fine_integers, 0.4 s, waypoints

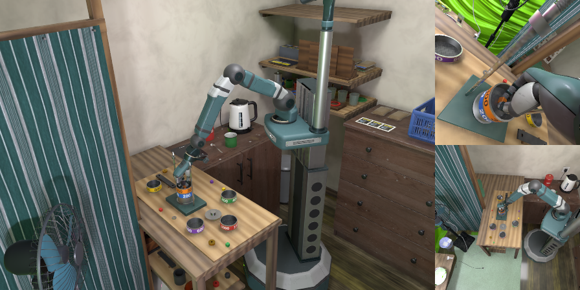R 622 180 115, -5 -7 -100, 94 35 -7, 3, tips 16 33 124, 16 58 125, 7 44 63. Base. Camera 659 1692 1116, -13 -88 -46, -98 17 -5
62163,17964,11543,-17919,-25760,1258,299,1562,3281,12415,1582,5756,12523,674,4402,6303,0,0,0

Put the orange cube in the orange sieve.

62171,17961,11563,-17938,-25759,1271,630,1568,2950,12425,1574,6118,12551,666,4400,6287,21,0,-2
